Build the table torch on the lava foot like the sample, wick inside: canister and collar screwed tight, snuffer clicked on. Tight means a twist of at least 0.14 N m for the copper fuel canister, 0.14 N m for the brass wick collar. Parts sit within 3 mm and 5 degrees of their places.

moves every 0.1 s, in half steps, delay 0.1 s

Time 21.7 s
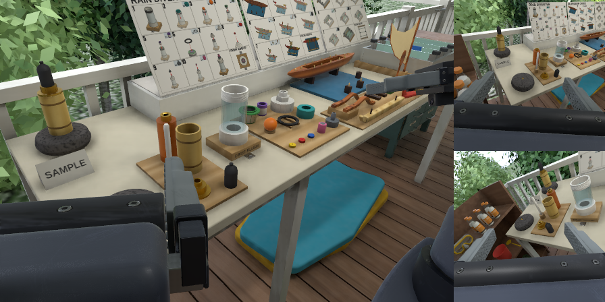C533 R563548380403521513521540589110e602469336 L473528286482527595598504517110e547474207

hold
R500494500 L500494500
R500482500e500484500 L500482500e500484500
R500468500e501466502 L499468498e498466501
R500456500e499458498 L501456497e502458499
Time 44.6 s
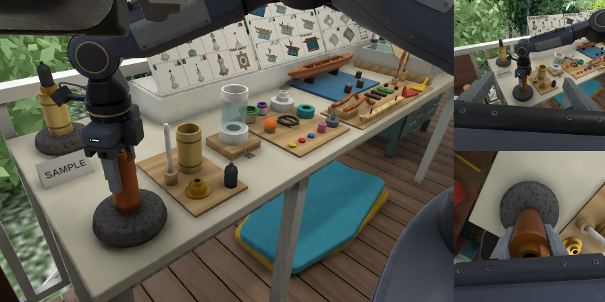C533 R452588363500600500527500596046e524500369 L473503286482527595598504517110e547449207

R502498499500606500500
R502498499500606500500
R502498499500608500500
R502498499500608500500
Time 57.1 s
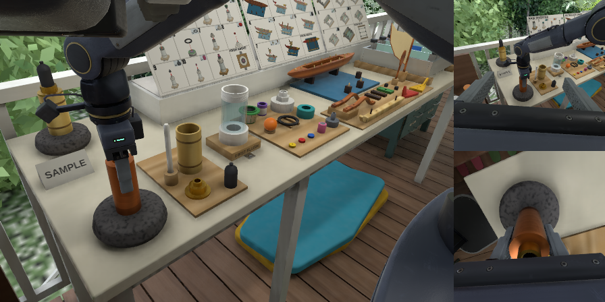C533 R452588364500600500458500591047e513490337 L473503286482527595598504517110e548449207

R502500499500526500500
R503500498500524500500
R503500498500520500500
R502500499500518500500
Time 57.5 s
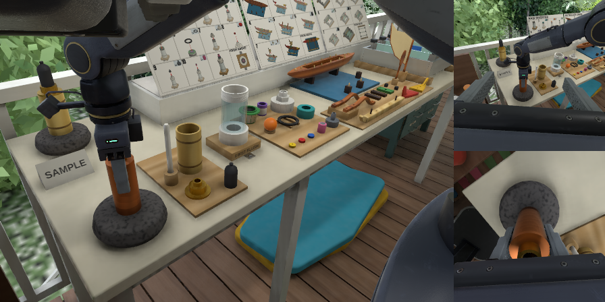C533 R452588364500600500475500597047e513490335 L473503286482527595598504517110e547449207

R502500499500516500500
R503498501500498500500
hold
hold
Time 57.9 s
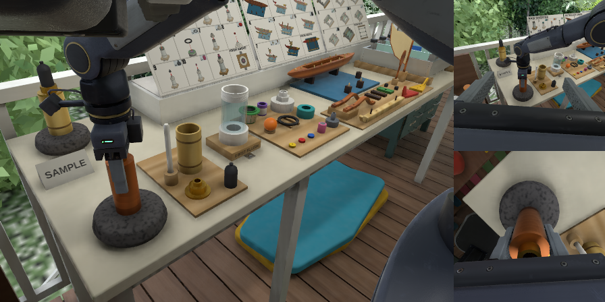C533 R452588364500600500483500599047e513490335 L473503286482527595598504517110e547449207

hold
hold
R502498499500506500500
R502498499500512500500
R502498499500512500500
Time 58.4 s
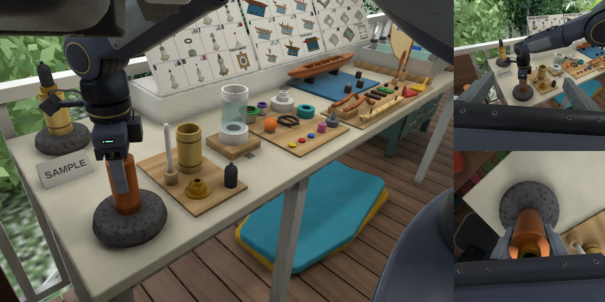C533 R452588364500600500486500599047e513490335 L473503286482527595598504517110e547449207

hold
hold
R503498501500500500515
hold
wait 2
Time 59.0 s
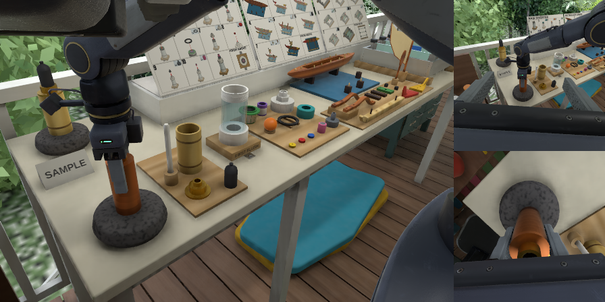C533 R452588364500600500487500599047e513490334 L473503286482527595598504517110e547449207

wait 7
R503500501
hold
hold
hold
R503466501
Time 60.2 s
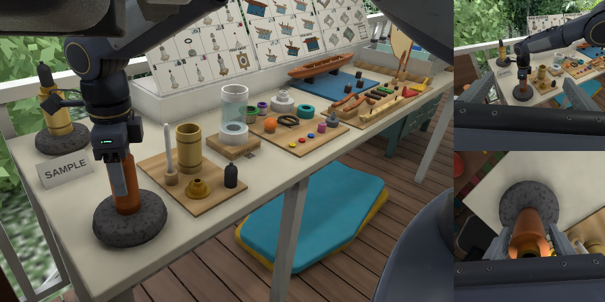C533 R452589364501600500488500599062e513490335 L473503286482527595598504517110e547449207

R503432501
R502406499
R504402502501502502505
R511418514501504506500
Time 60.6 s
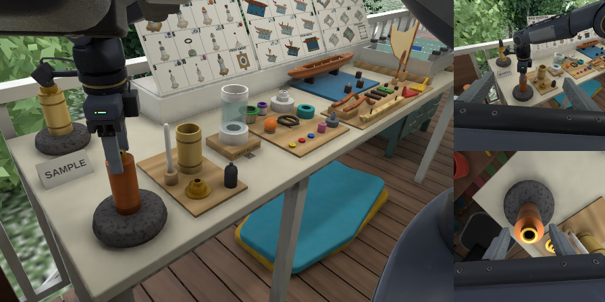C533 R452574364500600500488500599062e516484334 L473503286482527595598504517110e547449207

R525448529502506511508
R541482555503512517500
R555502579504518526512
R563520588503520531500
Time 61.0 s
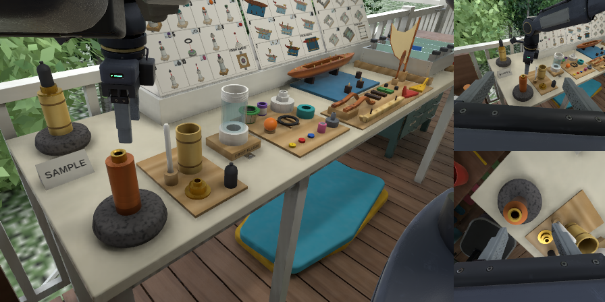C533 R458565373490599503495497600076e523473335 L473503286482527595598504517110e547449207

R562526586504520533503
R561530584503522536500
R559532581500522535500
R558536582499520533500
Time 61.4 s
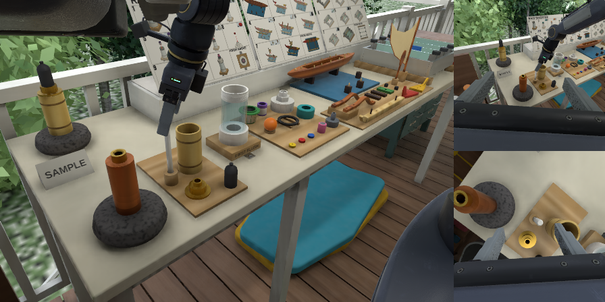C533 R471571391466594508512495599079e536465347 L473503286482527595598504517110e547449207

R556538583500518531500
R544532567500512523500
R530524545499508514500
R516514523500504507500
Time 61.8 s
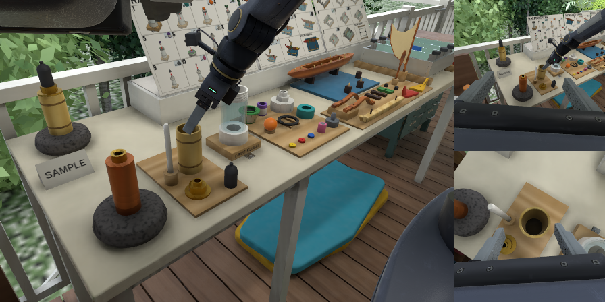C533 R481579406450586513524499597079e550467368 L473503287482527595598504517110e547449207

hold
hold
hold
hold
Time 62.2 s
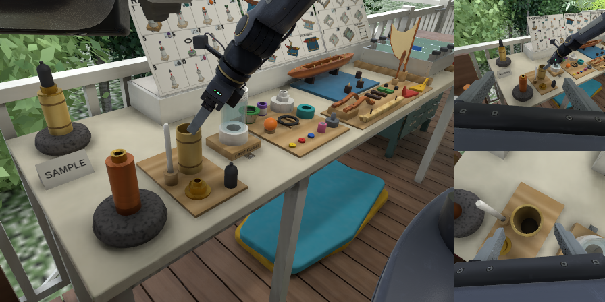C533 R482580408449585513525500597079e554469373 L473503286482527595598504517110e547449207

hold
hold
R499498498
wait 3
R490522499
R478544502
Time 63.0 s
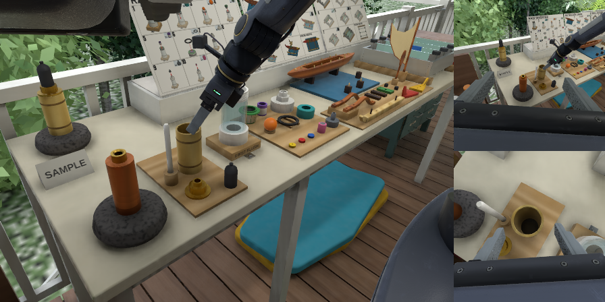C533 R482580408449585514525499597079e553471374 L473503286482527595598504517110e547449207

R469556503
R468556506
R474544504
R483528503
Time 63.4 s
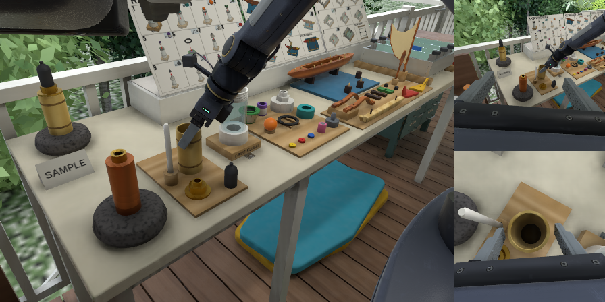C533 R476591409449585513525500597079e547479377 L473503287482527595598504517110e547449207

R491512501
hold
hold
R502498499501500502460
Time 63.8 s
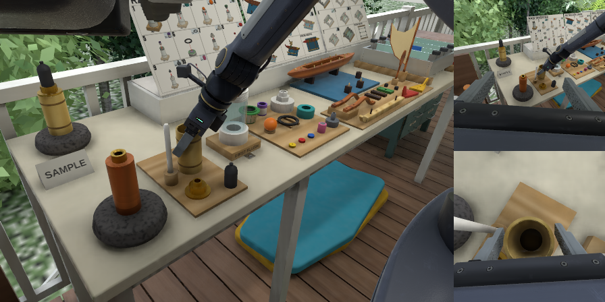C533 R473596410449585513525500597079e544483378 L473503286482527595598504517110e547449207

R502498499501500502460
R502498499500500500460
R502498499
hold
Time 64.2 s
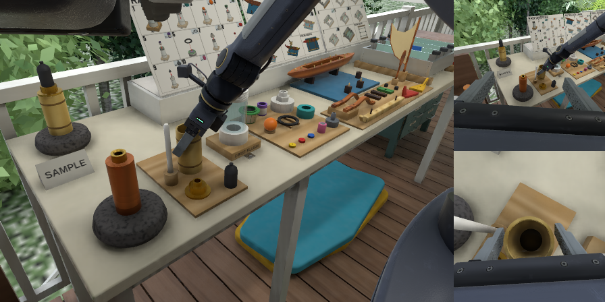C533 R473595410448585514525499597079e545483379 L473503286482527595598504517110e547449207

R502498499500500500460
R502498499500500500490
R502498499500500500490
R502498499500500500490
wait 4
R502464499
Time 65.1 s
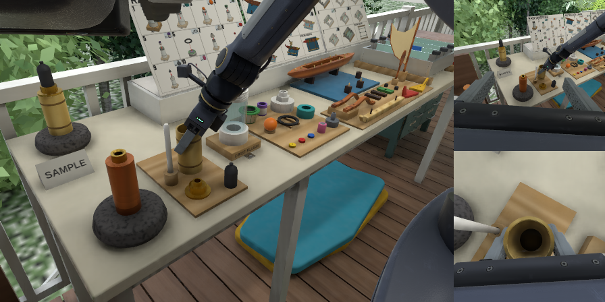C533 R473595410449585513525500597058e545483379 L473503286482527595598504517110e547449207

R502424499
R502394499
R501380497e519430444
R499374494500498500500e525434442
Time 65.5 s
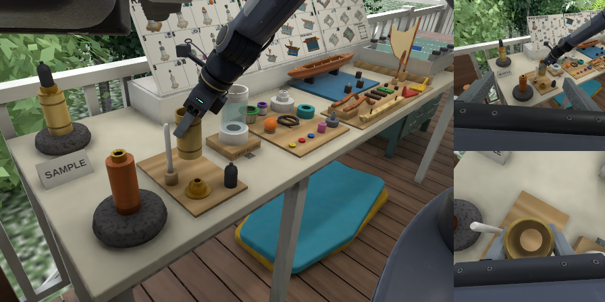C533 R473578410448585513525500597058e548469368 L473503286482527595598504517110e547449207

R496374486500496500500
R485382467500494500500
R473392449500492500500
R460416424500492500500
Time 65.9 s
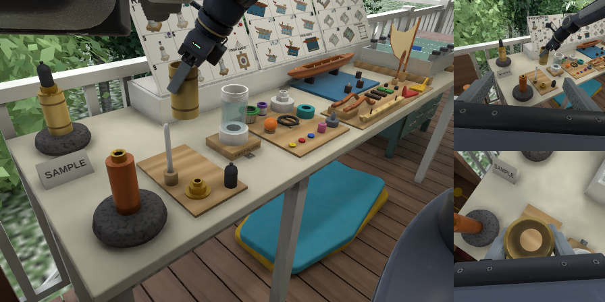C533 R471552405448584512521500598058e552458355 L473503286482527595598504517110e547449207

R450448404499492498500
R441480393500492500500
R441506393500492500500
R444530394500492500500
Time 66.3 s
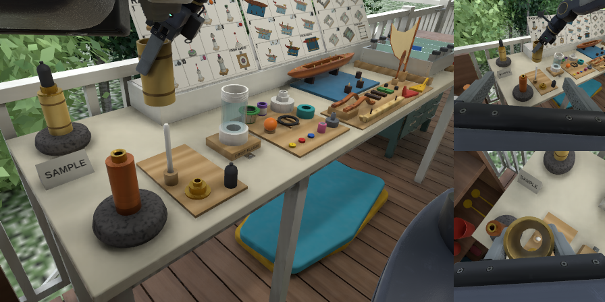C533 R461543387448585509516500599058e550455345 L473503286482527595598504517110e547449207

R449542402498492501500
R462548423
R477542451501496502500
R490524476501498502500
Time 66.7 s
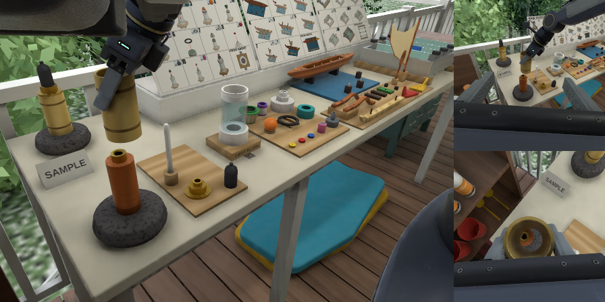C533 R449552366447585506511500599058e539459336 L473503286482527595598504517110e547449207

hold
hold
hold
hold
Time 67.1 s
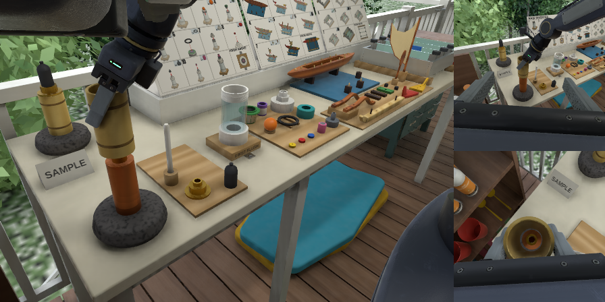C533 R448555364447585506510500599058e538459336 L473503286482527595598504517110e547449207

hold
R503498501
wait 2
R503500501
R501504502
R501508502
R503510501
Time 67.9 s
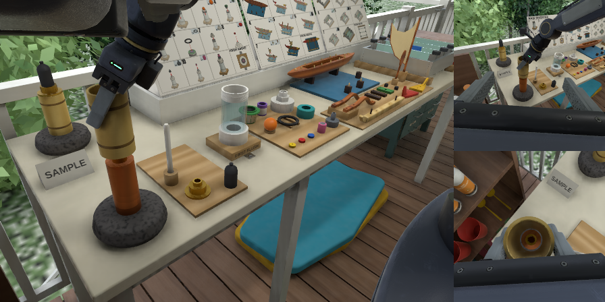C533 R448555364447585506510500599058e538460336 L473503286482527595598504517110e547449207

R503510498
R502508499
R503508501
R503508501
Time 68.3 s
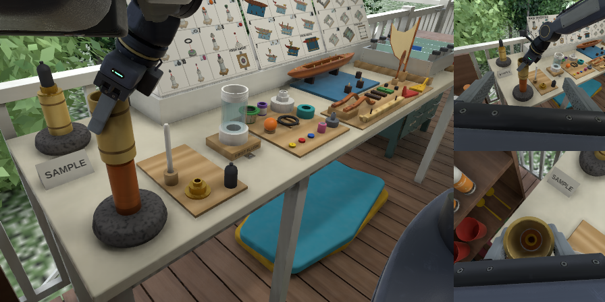C533 R448558364447585506510500599058e537461337 L473503286482527595598504517110e547449207

R503508501
R503508501
R502510499
R502510499
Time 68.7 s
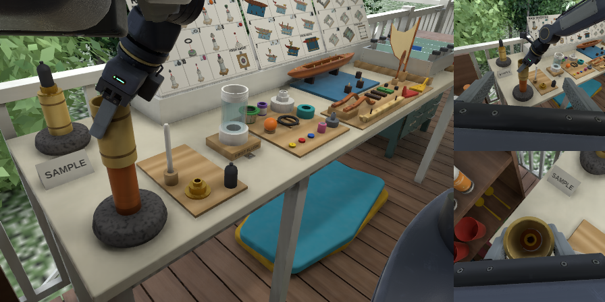C533 R448560364447585506510500599058e536461338 L473503286482527595598504517110e547449207

R502506499
hold
hold
hold
R503524501
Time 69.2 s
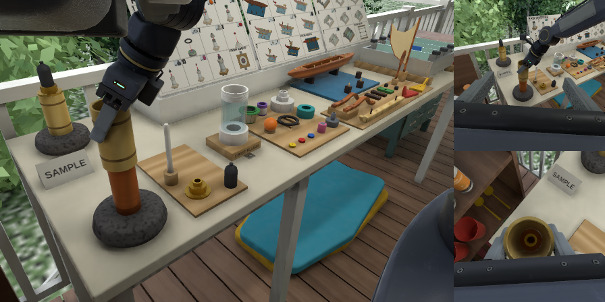C533 R448561364447585506510500599058e536462338 L473503286482527595598504517110e547449207

R503552501
R503568501
R502572499
R503572498
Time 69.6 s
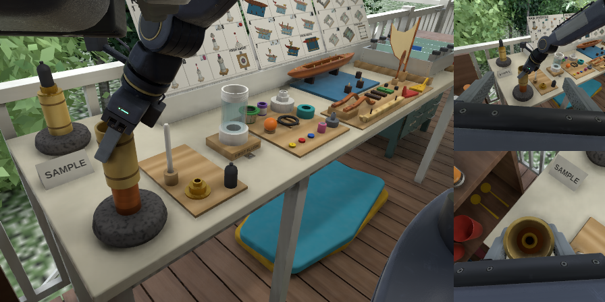C533 R448573364447585506510500599058e532466342 L473503286482527595598504517110e547449207

R502566499
R503552501
R503534501
R504516500
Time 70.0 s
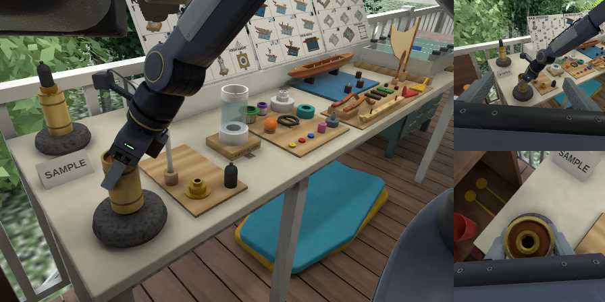C533 R448586364447585506510500599058e527475348 L473503286482527595598504517110e548449207

R502502499500500500515
hold
hold
hold
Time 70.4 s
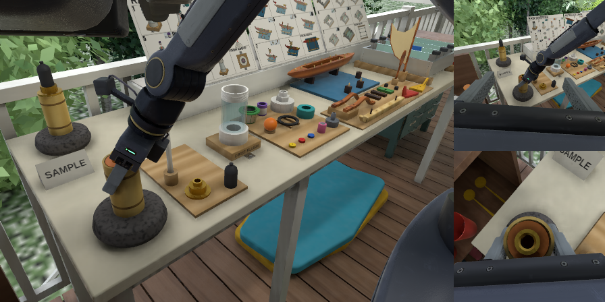C533 R448587364447585506510500599059e526476348 L473503286482527595598504517110e548449207

hold
hold
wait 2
R502464499
R503430501500498500503
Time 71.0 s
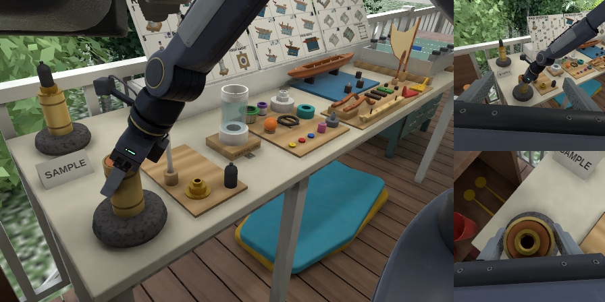C533 R448587364447585506510500599073e526476348 L473503286482527595598504517110e547449207

R504408500507484496500e532448468
R509404504518468491495e537450468
R522418512530448484500e537460484
R537438522537430480489e538470505
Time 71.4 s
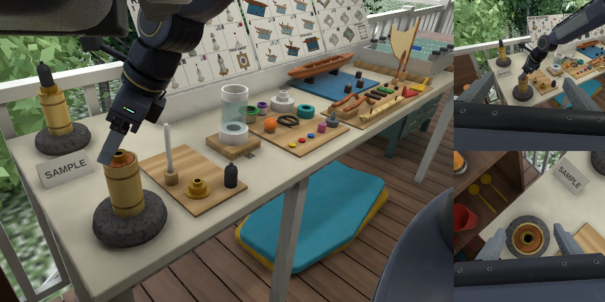C533 R449568365450586505493491599076e532466342 L473503286482527595598504517110e547449207

R550476532539422479500e531484528
R558510537536418478496
R555532536533418477500
R550540532531414478497
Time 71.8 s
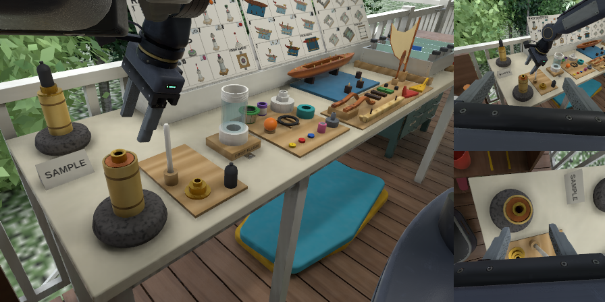C533 R461566373464593504431471567061e540463349 L473503286482527595598504517110e547449207

R547544527527414479500
R546546526524412478500
R543548525520412479500
R542550526518410480500
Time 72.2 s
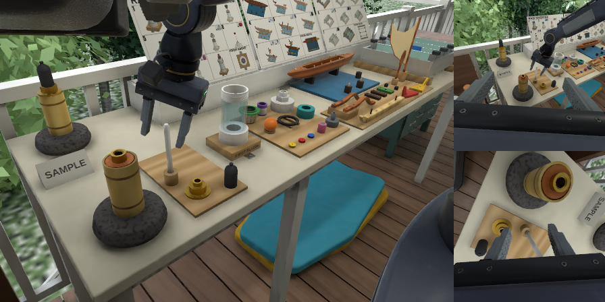C533 R469575377476597502404476514058e540466356 L473503286482527595598504517110e547449207

R542554526516410481500
R541556524512410481503
R540560523507412481500
R537560522506418482500
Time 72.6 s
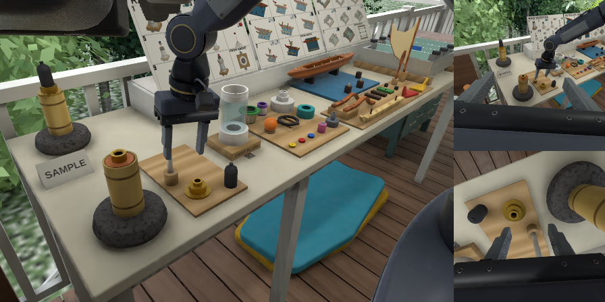C533 R478587383490600501415492448058e539474366 L473503286482527595598504517110e547449207

R528554515503434486500
R518544510501452490497
R509524504501474494500
R504506500
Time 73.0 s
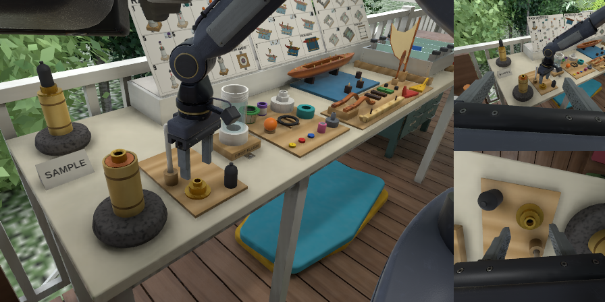C533 R483598386500600500446500416061e537483372 L473503286482527595598504517110e547449207

R502498499500498500500
hold
hold
hold
R502526496
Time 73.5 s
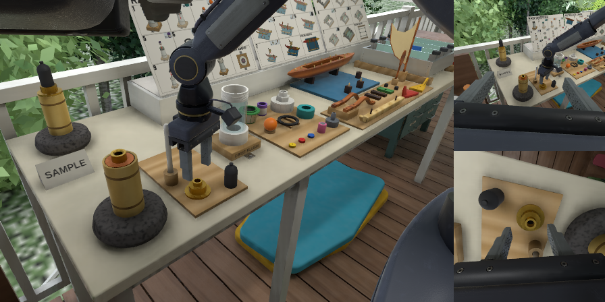C533 R483598386500600500447500415056e537484373 L473503286482527595598504517110e547449207

R501552494
R502554496
R502538499
R502520499
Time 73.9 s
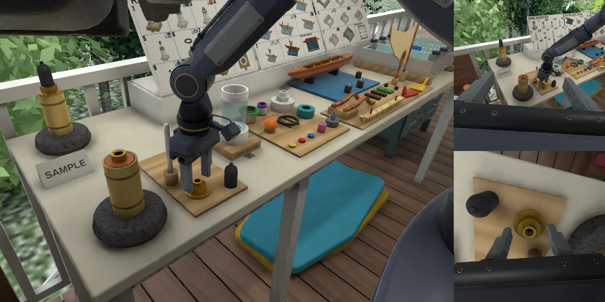C533 R483607386500600500447500415056e534489373 L473503286482527595598504517110e547449207

hold
hold
R502498499500500500460
R502498499500500500460
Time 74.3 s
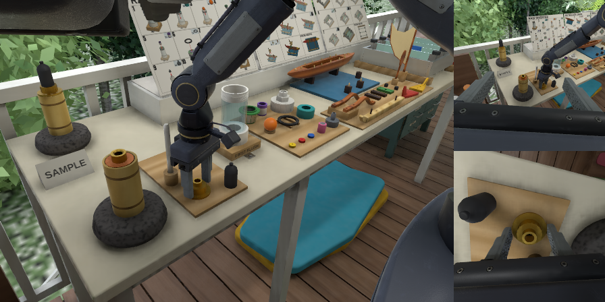C533 R483609386500600500447500415056e533491374 L473503286482527595598504517110e547449207

R502498499500500500460
R502498499500500500460
R502500499500500500463
hold
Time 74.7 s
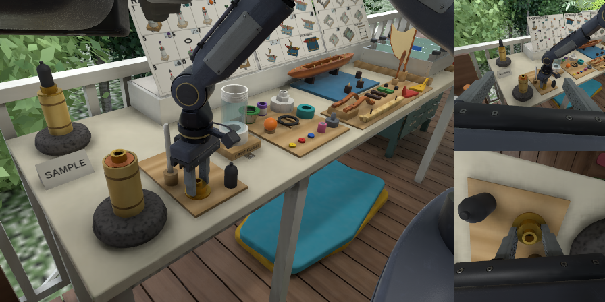C533 R483609385500600500447500415036e533491374 L473503286482527595598504517110e547449207

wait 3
R502470499500498500500
R500438500500490500500
R499424498500460500500
R497428495500430500500
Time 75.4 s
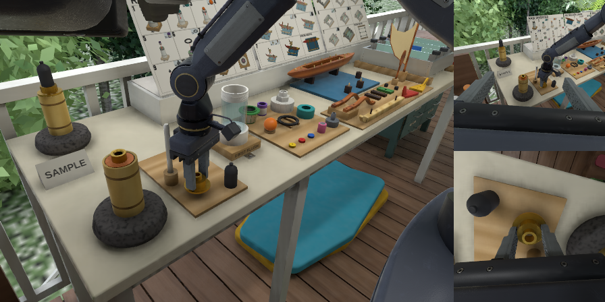C533 R483603386500600500450500413036e535487373 L473503287482527595598504517110e547449207

R491432494500416500500e536480516
R488434491500410500500
R487440490500410500500
R482446485500410500500
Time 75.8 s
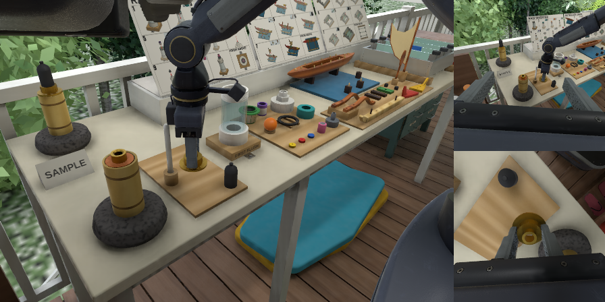C533 R481589384500600500507500400036e542481375 L473503286482527595598504517110e548449207

R481448484500408500500
R478450483500408500500
R477454481500408500500
R475456478500408500500
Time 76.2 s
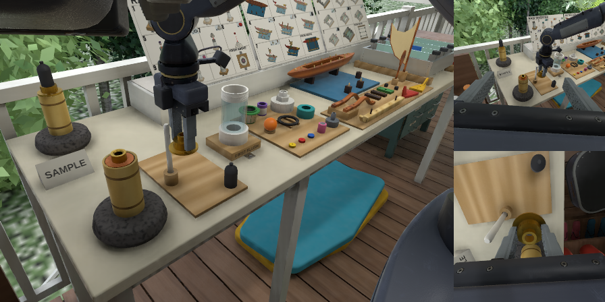C533 R476576381500600500573500432036e545480376 L473503286482527595598504517110e548449207

R473458479501408502500
R470460478501410502500
R469462477500408500500
R468466475500410500500
